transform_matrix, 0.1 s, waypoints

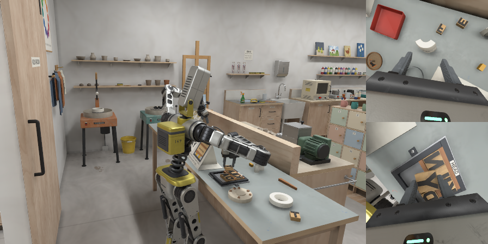R 297 -145 88, 7 17 -98, 87 -50 -2, 49. L 532 415 255, 48 19 -86, -5 -97 -25, 70. Base. Camera -835 -1272 745, 54 81 -23, 83 -55 2
right matrix: 0.494 0.866 0.074 0.297 0.850 -0.499 0.167 -0.145 0.182 -0.020 -0.983 0.088; gripper: 0.049
left matrix: 0.877 -0.054 0.478 0.532 -0.165 -0.967 0.194 0.415 0.451 -0.249 -0.857 0.255; gripper: 0.070
base: 0.000 0.000 0.000

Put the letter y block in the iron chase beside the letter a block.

right matrix: 0.261 0.964 0.057 0.276 0.933 -0.267 0.242 -0.109 0.248 -0.010 -0.969 0.072; gripper: 0.040
left matrix: 0.875 -0.055 0.481 0.533 -0.164 -0.968 0.187 0.415 0.456 -0.243 -0.856 0.254
base: 0.000 0.000 0.001
